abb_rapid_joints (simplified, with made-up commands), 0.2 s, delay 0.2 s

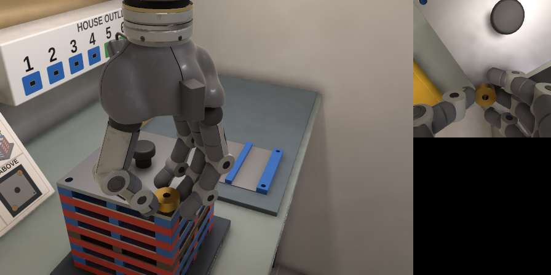R joints -22 19 16 104 -25 68 132, 480 294 201, 0 0 -100, -36 -93 0, 23, tips 0 -20 174, 30 14 176, 0 26 178, -30 15 176. Torso joints 763. Base. Camera 270 530 462, 47 -72 -51, -82 -57 4
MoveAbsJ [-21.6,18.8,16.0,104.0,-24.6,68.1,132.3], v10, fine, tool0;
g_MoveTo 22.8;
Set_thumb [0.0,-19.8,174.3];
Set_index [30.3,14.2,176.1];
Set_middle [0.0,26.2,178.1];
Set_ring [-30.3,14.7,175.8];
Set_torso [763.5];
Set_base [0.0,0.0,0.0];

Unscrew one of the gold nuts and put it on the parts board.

MoveAbsJ [-16.1,19.1,22.7,104.3,-27.4,68.5,88.1], v150, fine, tool0;
g_MoveTo 7.7;
Set_thumb [0.0,-10.4,171.3];
Set_index [30.3,13.3,175.3];
Set_middle [0.0,15.3,175.1];
Set_ring [-30.3,13.0,175.1];
